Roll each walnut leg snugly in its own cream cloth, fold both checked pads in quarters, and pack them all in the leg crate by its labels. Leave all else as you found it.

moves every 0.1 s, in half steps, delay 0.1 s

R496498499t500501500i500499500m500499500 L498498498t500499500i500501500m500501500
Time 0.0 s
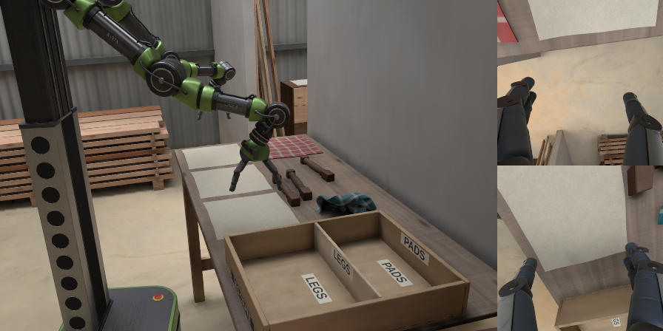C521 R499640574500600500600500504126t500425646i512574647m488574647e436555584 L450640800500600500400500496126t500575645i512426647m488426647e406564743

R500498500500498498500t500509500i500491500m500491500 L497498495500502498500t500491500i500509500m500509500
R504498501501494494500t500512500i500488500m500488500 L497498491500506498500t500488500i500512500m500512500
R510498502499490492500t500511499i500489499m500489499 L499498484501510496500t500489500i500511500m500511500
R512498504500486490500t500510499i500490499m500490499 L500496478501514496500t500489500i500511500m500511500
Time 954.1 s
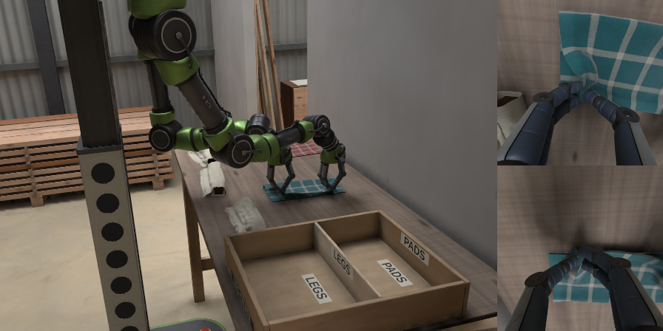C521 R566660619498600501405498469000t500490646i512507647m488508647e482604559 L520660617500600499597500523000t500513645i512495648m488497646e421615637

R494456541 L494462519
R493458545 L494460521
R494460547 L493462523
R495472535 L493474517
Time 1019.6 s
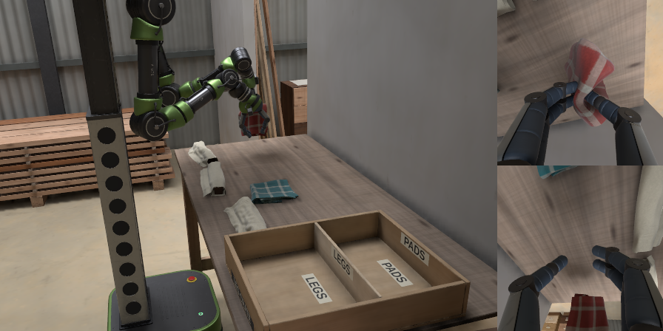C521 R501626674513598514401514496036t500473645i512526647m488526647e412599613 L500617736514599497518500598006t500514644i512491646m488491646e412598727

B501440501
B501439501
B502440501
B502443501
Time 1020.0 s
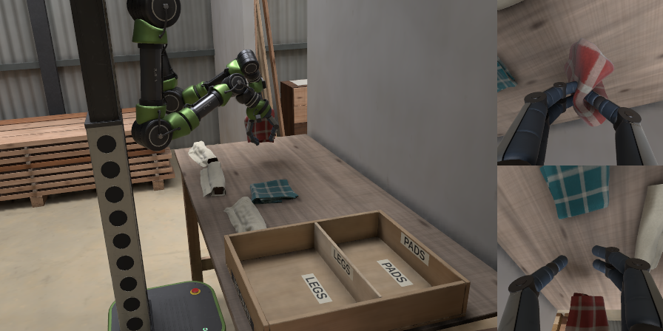C521 R509626648513598514401514496036t500473645i512526647m488526647e420599588 L508617711513599498518500598006t500514644i512491646m488491646e419598702

B501448501
B501455501
B501463501
B500473500
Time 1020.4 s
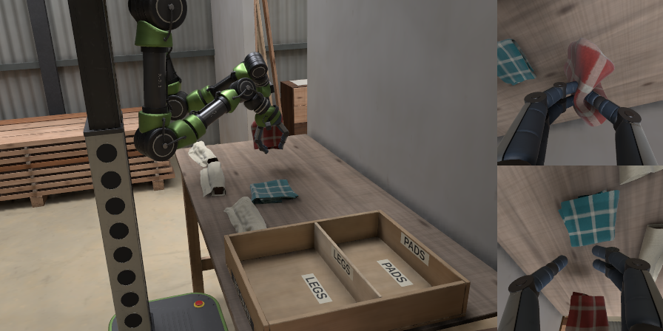C521 R516626626513598515401513495036t500473645i512526647m488526647e426599566 L514617688513599498518500598006t500514644i512491646m488491646e425598680

B500484500
B500494500
hold
hold
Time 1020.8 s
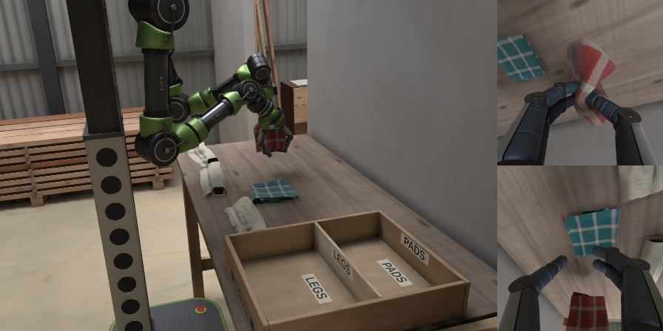C521 R518626618513598515401514495036t500473645i512526647m488526647e429599558 L516617680513599498518500598006t500514644i512491646m488491646e427598672

hold
hold
hold
R491504496499500497500t500497501i500503500m500503500
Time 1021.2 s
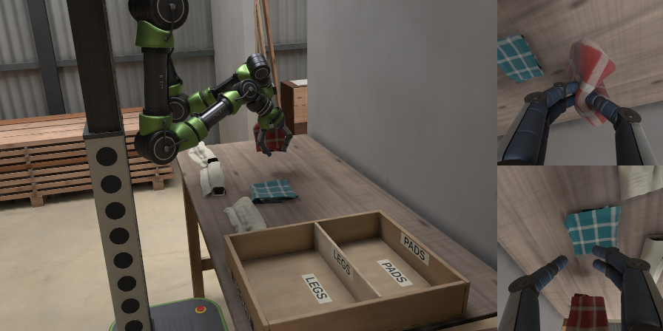C521 R518626619513598514401514495036t500473645i512526647m488526647e429599558 L516617682514599498518500598006t500514644i512491646m488491646e427598672

R481510499499500493500
R465520501498498488500t500498500
R454528501497498486500
R446538500497498481500
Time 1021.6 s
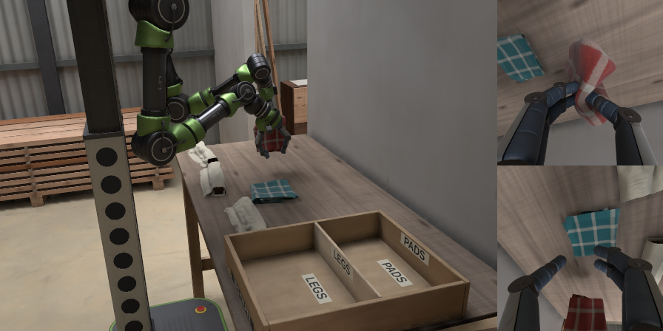C521 R515628619516598514402517495041t500470646i512528647m488529647e426598555 L516617681513599498518500598006t500514644i512491646m488491646e428598672

R444544499496500479500
R445550497494500478500
R447552498494498478500
R451552499496498479500
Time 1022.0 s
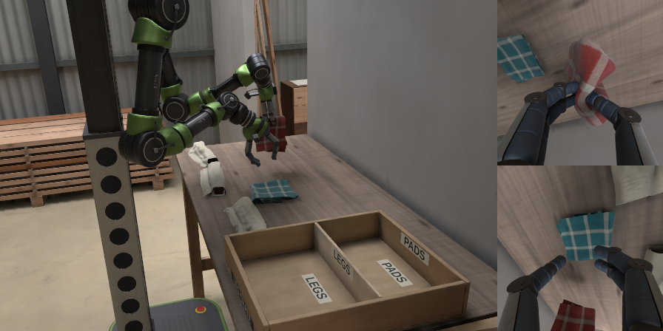C521 R507635619527596511404527494041t500470645i512529647m488529647e422595544 L516617681513599498518500598006t500514644i512491646m488491646e428598672

R456554501496498479500
R459556505496498477500
R462558508495498476500
R465558512496498477500
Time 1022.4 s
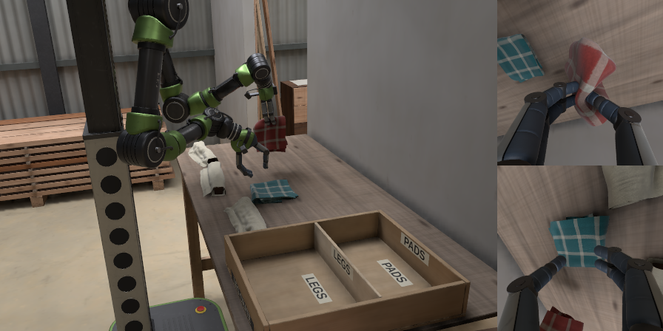C521 R500644619538592508408539492042t500470645i512529647m488529647e424593535 L516617681513599498518500598006t500514644i512491646m488491646e428598672

R470556516496498479500
R477546514499498482500
R484534513499498487500
R491520507
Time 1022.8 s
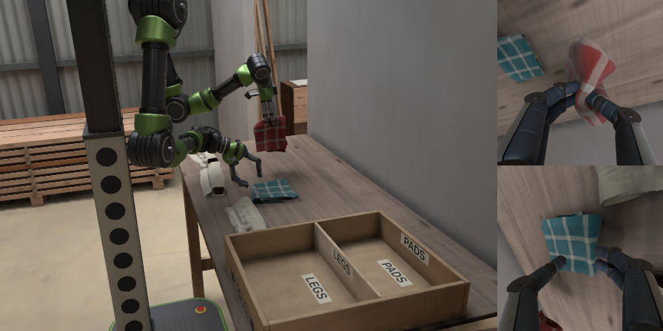C521 R495654621550586507414550490042t500470645i512529647m488529647e431594534 L516617681513599498518500598006t500514644i512491646m488491646e428598672

R494508504
hold
hold
hold
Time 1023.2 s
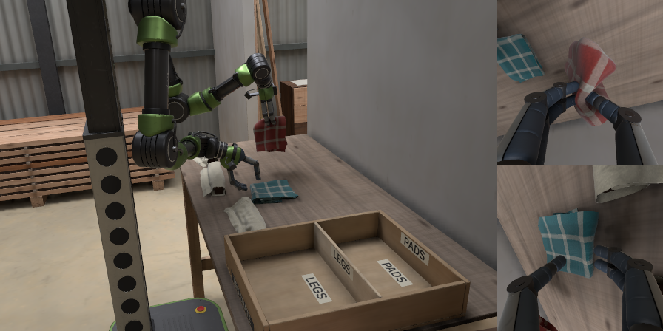C521 R494656622553585507416553490042t500470645i512529647m488529647e433594535 L516617681513599498518500598006t500514644i512491646m488491646e428598672

hold
hold
R497500501
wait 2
R499504502499502502500t500501500i500499500m500499500
R499510502
R501516503498504504500
R501522503500506506500
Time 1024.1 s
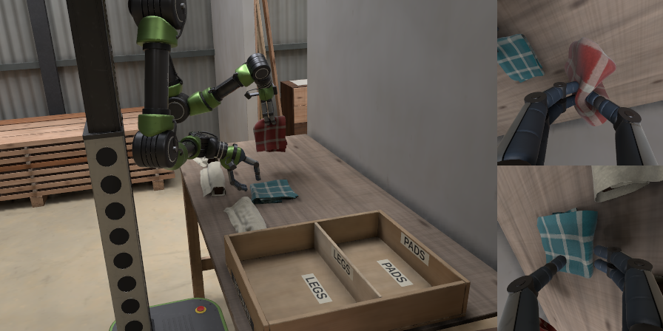C521 R494657622552585507415552490041t500471645i512528647m488529647e433594536 L516617681513599498518500598006t500514644i512491646m488491646e428598672

R503524503499506508500
R505524504499506508500
R509522504499504508500
R510520502500504506500
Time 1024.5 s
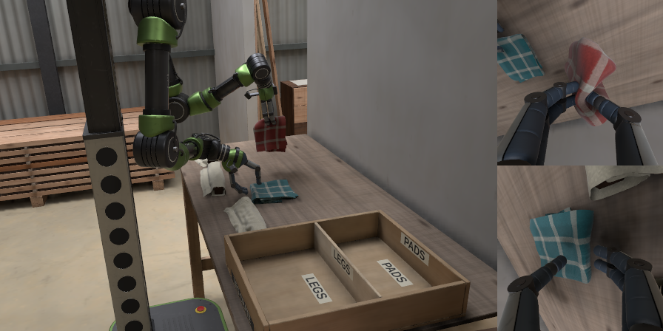C521 R495661622549587504413549493040t500471645i512528647m488528647e433595539 L516617681513599498518500598006t500514644i512491646m488491646e428598672

R511516500500502504500
R511514500
R506508500499500502500
hold
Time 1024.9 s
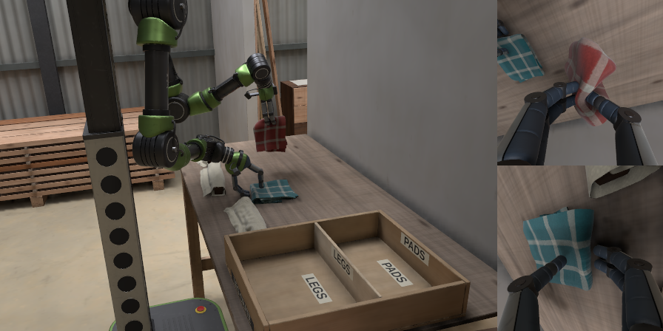C521 R497664623546589503411546494040t500471645i512528647m488528647e432596541 L516617681513599498518500598006t500514644i512491646m488491646e428598672

R500500500
hold
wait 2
Rt500505500i500494500m500494500
hold
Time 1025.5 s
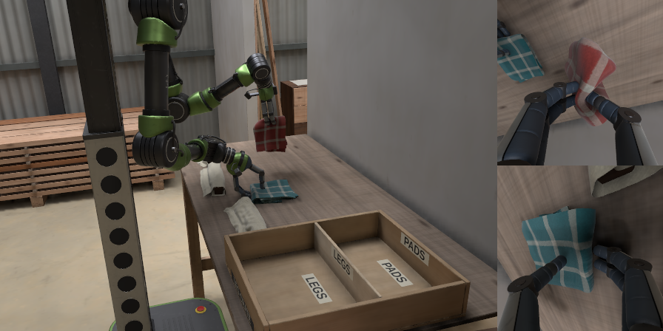C521 R497665623545589503411546494040t500471645i512528647m488528647e432596542 L516617681513599498518500598006t500514644i512491646m488491646e428598672

Rt500505500i500494500m500494500
Rt500505500i500494500m500494500
Rt500505500i500494500m500494500
Rt500505500i500494500m500494500
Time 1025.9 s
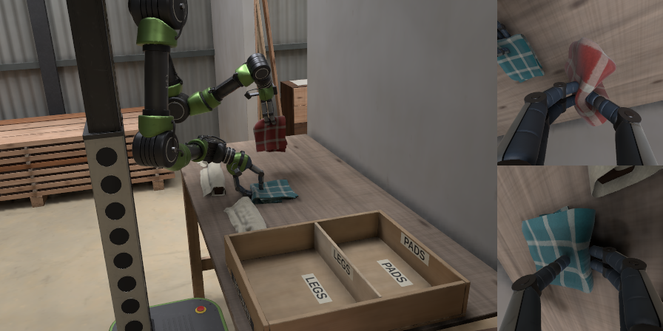C521 R497664623545589503411546494027t500477645i512521647m488521647e432596542 L516617681513599498518500598006t500514644i512491646m488491646e428598672

Rt500505500i500494500m500494500
Rt500505500i500494500m500494500
Rt500505500i500494500m500494500
Rt500505500i500494499m500494499
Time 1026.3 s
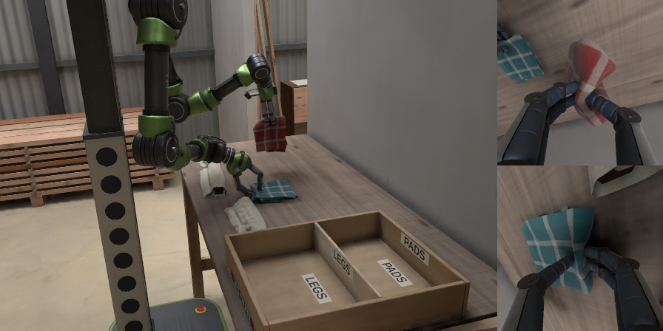C521 R497664623545589503411546494014t500483645i512514647m488514647e432596542 L516617681513599498518500598006t500514644i512491646m488491646e428598672

Rt500505500i500494500m500494500
Rt500506500i500494500m500494500
Rt500504499i500493499m500494499
Rt500502499i500492499m500492499
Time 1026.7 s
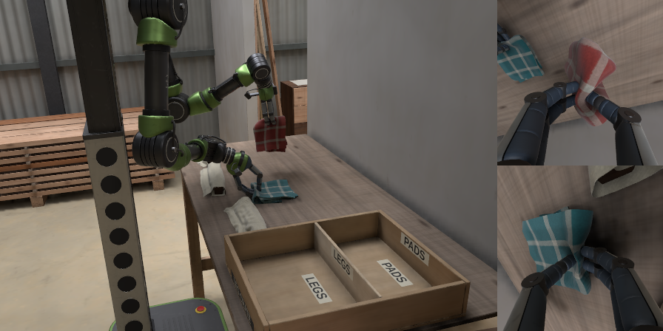C521 R497664623545589503411546494007t500486647i512510648m488510648e432596542 L516617681513599498518500598006t500514644i512491646m488491646e428598672

Ri500491499m500492499
Rm500492499
Rt500509497i500494497m500495497
Rt500516494i500490494m500491495
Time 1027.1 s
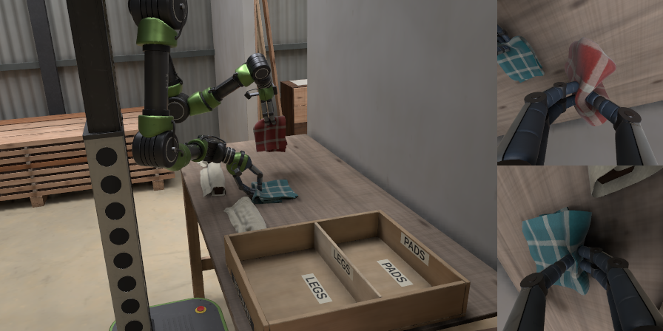C521 R497664623545589503411546494006t500483647i512506649m488505648e432596542 L516617681513599498518500598006t500514644i512491646m488491646e428598672

Rt500521491i500486492m500487493
Rt500521491i500485492m500486493
hold
R498500499i500485493
R498502499
R500502500
R500504500
R500504500
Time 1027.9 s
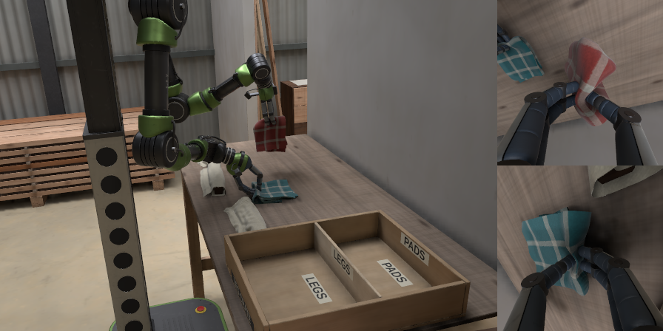C521 R498665623545589503411546494004t500485646i512506648m488506647e432596542 L516617681513599498518500598006t500514644i512491646m488491646e428598672

R500504500
R502504501
R502504501
R500504500
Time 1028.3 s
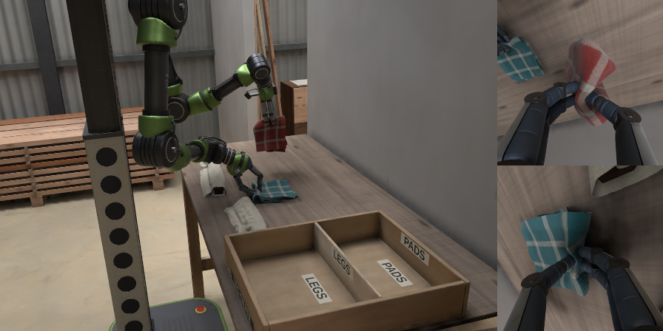C521 R498665623546589503411546494003t500485646i512506648m488506647e432596542 L516617681513599498518500598006t500514644i512491646m488491646e428598672

hold
hold
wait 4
R500494500
R503486499501500503500
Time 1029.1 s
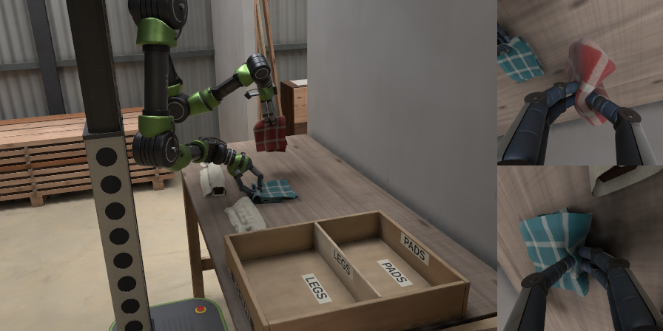C521 R498666623546589503411546494003t500485646i512506648m488506647e432596542 L516617681513599498518500598006t500514644i512491646m488491646e428598672

R505474498500500504500
R507464499500500506500
R512452498499500508500
R516442498500500511500
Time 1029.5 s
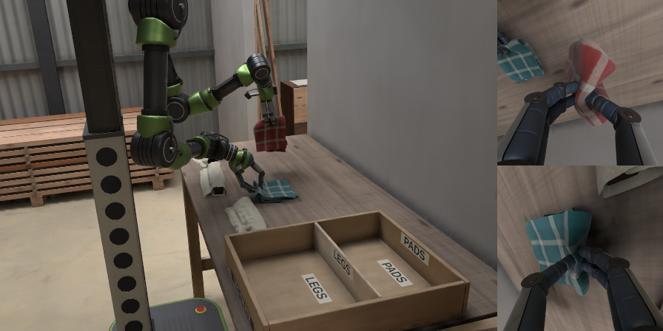C521 R499662623543590503410543494003t500486646i512506648m488506647e431596542 L516617681513599498518500598006t500514644i512491646m488491646e428598672

R522438500498500514500
R530436501499500517500
R535436504499500519500
R542436504498500521500
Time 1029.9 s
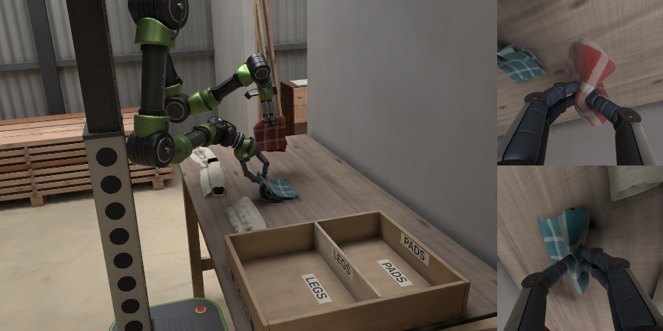C521 R503652623535594503407535494003t500486646i512507648m488506647e428596543 L516617681513599498518500598006t500514644i512491646m488491646e428598672

R543438505498500521500
R546440504498500521500
R548444500498500521500
R550446499498500521500
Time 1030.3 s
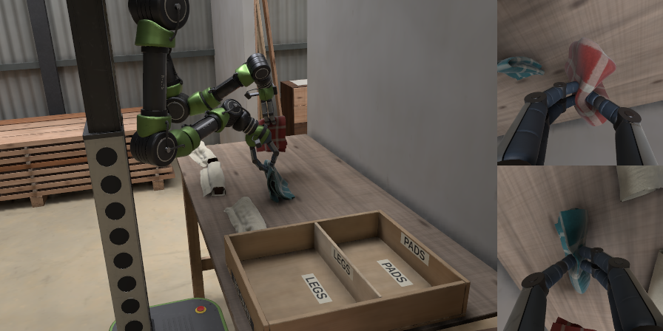C521 R510642623523597502403523493003t500486646i512507648m488507648e428598551 L516617681513599498518500598006t500514644i512491646m488491646e428598672

R550448499500500522500
R552448500500500522500
R548446498498500521500
R545444497499500519500t500518492
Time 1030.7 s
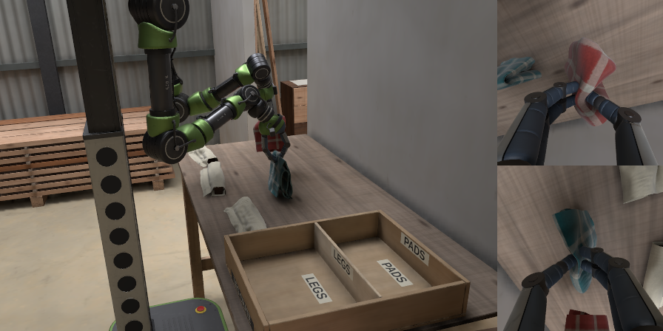C521 R519633623510599501401510493003t500487646i512507648m488507648e434600561 L516617681513599498518500598006t500514644i512491646m488491646e428598672

R540442493498504514500
R534442490498506510500
R528448490500506506500
R520454489498506504500
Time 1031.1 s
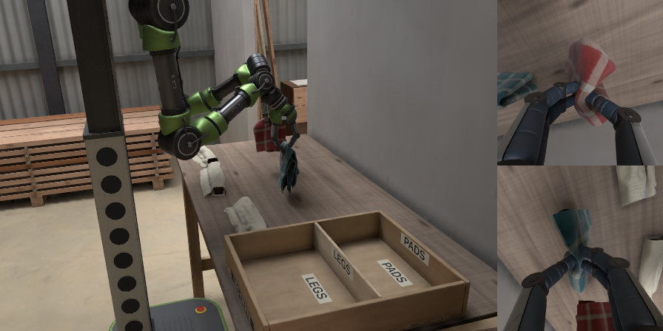C521 R526624622502600500400502495003t500487646i512507649m488507648e443600570 L516617681513599498518500598006t500514644i512491646m488491646e427598672

R515464491
R509472493499504502500
R504482495
hold
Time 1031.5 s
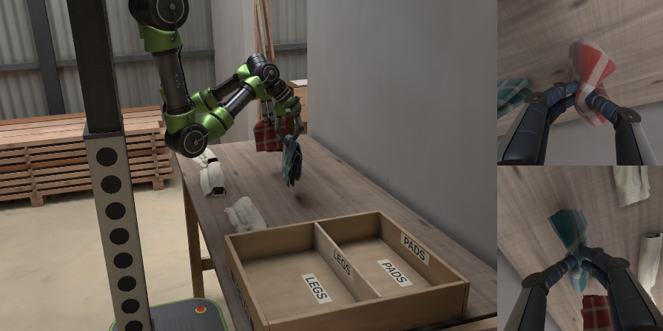C521 R528618621500600500400500498003t500487646i512507649m488507648e448599573 L516617681513599498518500598006t500514644i512491646m488491646e427598672

hold
R498498499
hold
hold
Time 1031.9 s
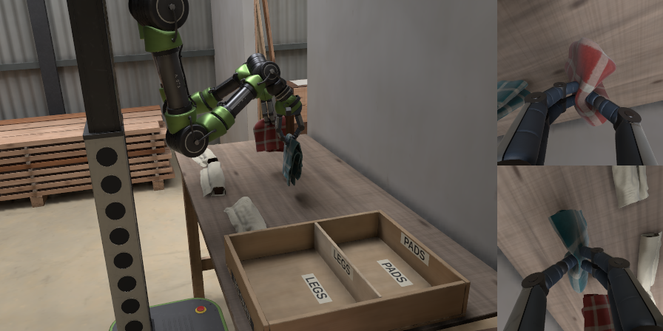C521 R529618621500600500400500498003t500487646i512507649m488507648e448599574 L516617681513599498518500598006t500514644i512491646m488491646e427598672

hold
hold
hold
hold
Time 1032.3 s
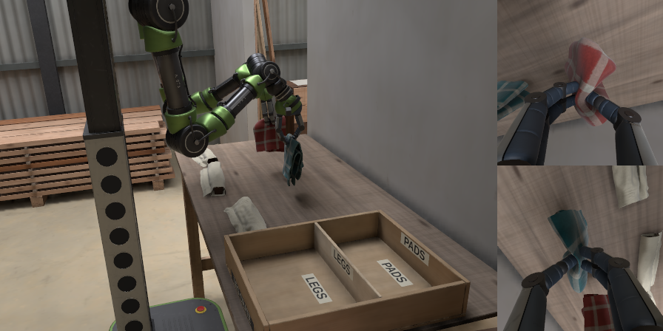C521 R529618621500600500400500498003t500487646i512507649m488507648e448599574 L516617681513599498518500598006t500514644i512491646m488491646e427598672

hold
hold
hold
hold
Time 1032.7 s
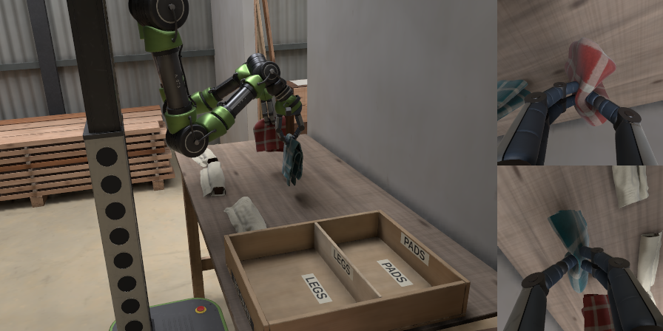C521 R529618621500600500400500498003t500487646i512507649m488507648e448599574 L516617681513599498518500598006t500514644i512491646m488491646e427598672

hold
hold
hold
hold
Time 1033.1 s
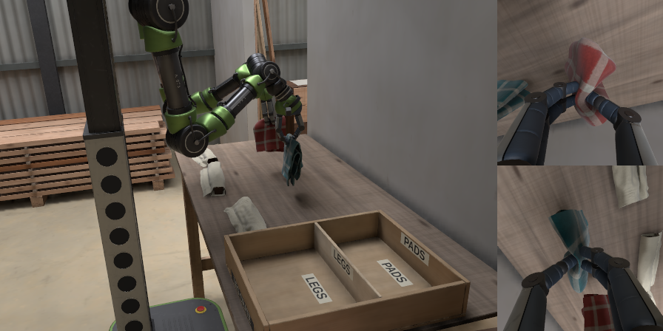C521 R529618621500600500400500498003t500487646i512507649m488507648e448599574 L516617681513599498518500598006t500514644i512491646m488491646e427598672

hold
hold
hold
hold
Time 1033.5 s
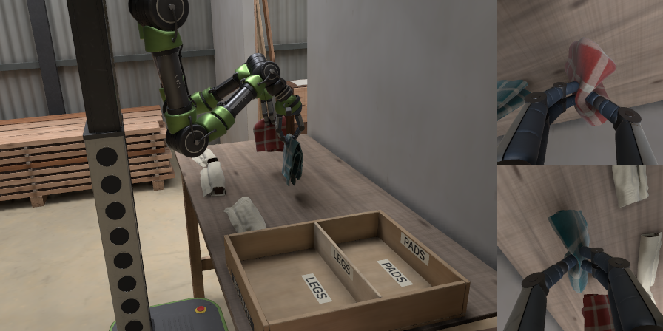C521 R529618621500600500400500498003t500487646i512507649m488507648e448599574 L516617681513599498518500598006t500514644i512491646m488491646e427598672

hold
hold
hold
hold
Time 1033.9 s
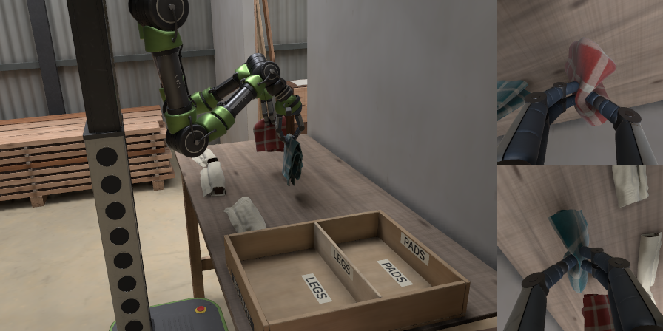C521 R529618621500600500400500498003t500487646i512507649m488507648e448599574 L516617681513599498518500598006t500514644i512491646m488491646e427598672

hold
hold
hold
hold
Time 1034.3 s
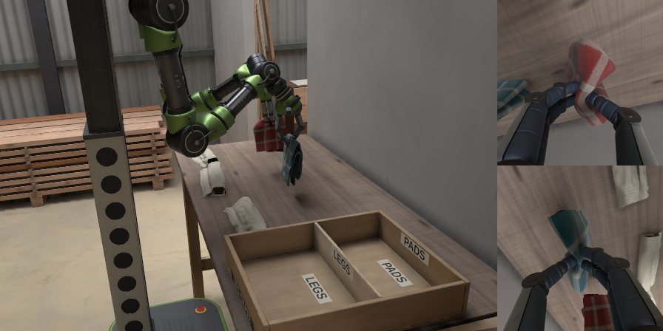C521 R529618621500600500400500498003t500487646i512507649m488507648e448599574 L516617681513599498518500598006t500514644i512491646m488491646e427598672

hold
hold
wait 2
R495496491502502501500 L498496499
R491492481502506501500 L501494498
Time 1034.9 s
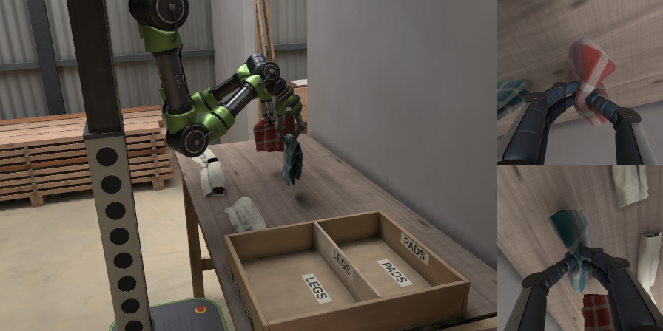C521 R529618621500600500400500498003t500487646i512507649m488507648e448599574 L516617681513599498518500598006t500514644i512491646m488491646e427598672

R484488465503510499500 L504490495
R479484450503512499500 L506488492
R473482435504516500500 L508486490
R468480424504518500500 L508486490
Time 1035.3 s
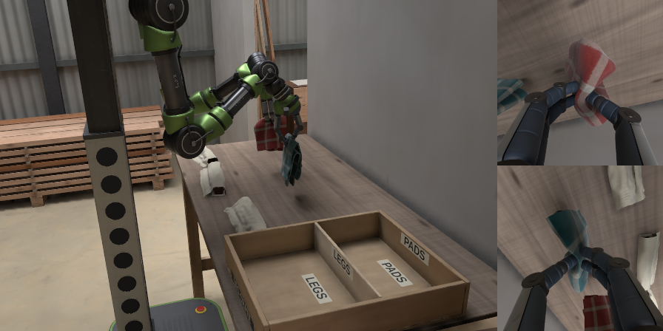C521 R527616616500600501400500502003t500487646i512507648m488507648e446600571 L517616681514599498518500598006t500514644i512491646m488491646e429598672

R464480418504520500500 L510488491499498497500
R465480417504522500500 L510490491
R465482417504522500500 L510494491497496497500
R468486415504522500500 L509496493495494496500
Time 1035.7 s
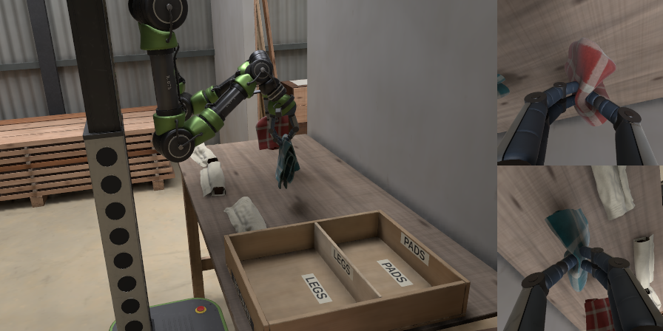C521 R522613603501600504401500513003t500487646i512507648m488507648e438600566 L519614679514599497517500599006t500514644i512491646m488491646e431598671

R468488415504522500500 L509496493494494493500
R468492415503522499500 L509496493494494493500
R466494415503524499500 L509496493496494494500
R466494415503524499500 L509498495496492494500
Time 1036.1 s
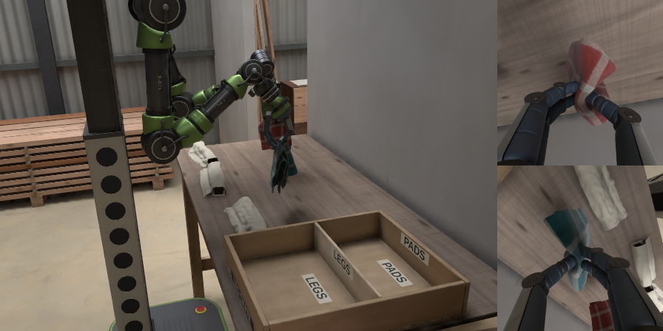C521 R517611589502600507403500526003t500487646i512507648m488507648e429599563 L521614678517598495514503599006t500514644i512491646m488491646e432597671

R468494415503526499500 L509498495496492494500
R470496416503526499500 L509498495494494493500
R471498423501524498500 L509498495496494494500
R474498431500520500500 L506498496496494494500
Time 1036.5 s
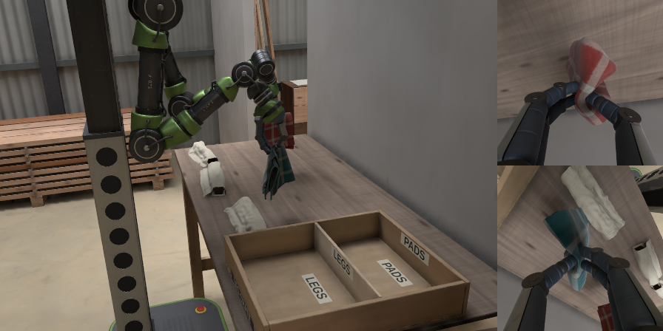C521 R512610574504600509408500540003t500487646i512507648m488507648e420598563 L523614677521598494510505599006t500514644i512491646m488491646e433597671

R479500446500516500500 L503498497
R486500460500512500500 L501498498497496497500i500509496
R492500477
L500498500
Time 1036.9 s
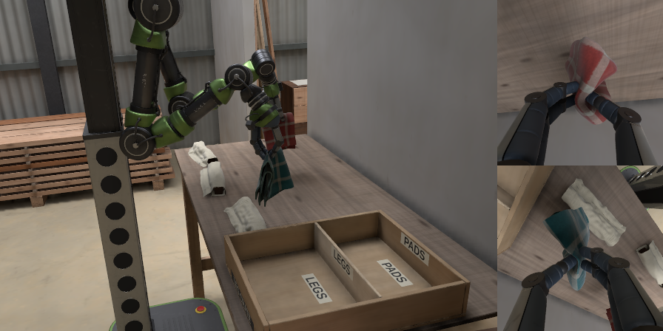C521 R508610564505599509413500549003t500487646i512507648m488507648e415597567 L524614676523597492507506600006t500514644i512491646m488491646e433597671

hold
R496498498
hold
hold
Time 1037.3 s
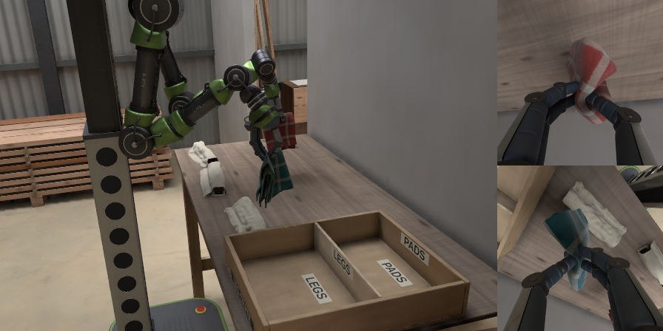C521 R508610563505599509413500550003t500487646i512507648m488507648e414596567 L524614676524597492506507600006t500514644i512491646m488491646e433597671

hold
hold
L497498503
hold
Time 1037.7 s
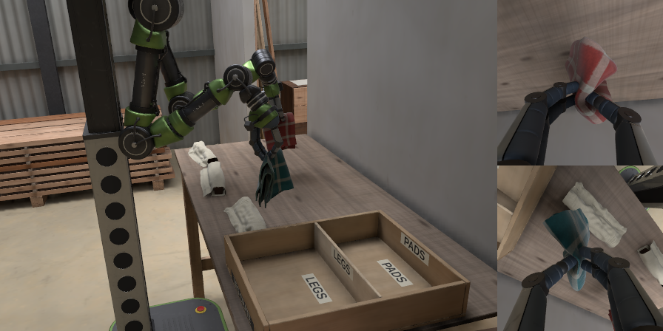C521 R508610563505599509413500550003t500487646i512507648m488507648e414596567 L524614676524597492506507600006t500514644i512491646m488491646e433597671

hold
hold
hold
B500499500
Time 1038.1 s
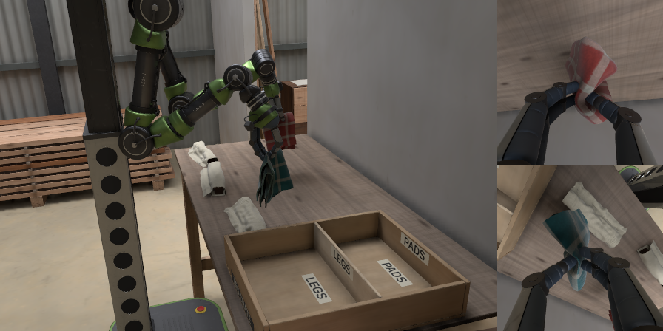C521 R508610563505599509413500550003t500487646i512507648m488507648e414596567 L524613677524597492506507600006t500514644i512491646m488491646e433597671

B500495500
B500487500
B500479500
L499498491 B499472500
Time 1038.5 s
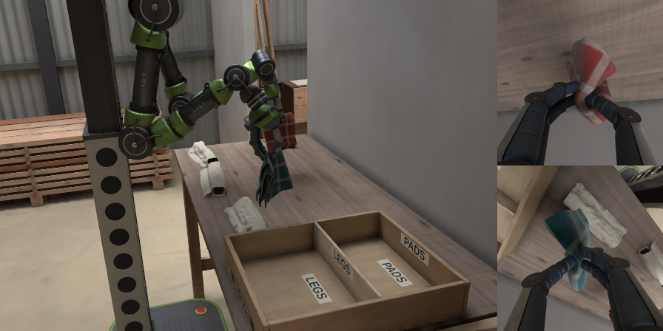C521 R508610562505600509413500550003t500487646i512507648m488507648e415596565 L525614675524597492506507600006t500514644i512491646m488491646e434597669

B499466500
B499459500
B500454500
B499449500
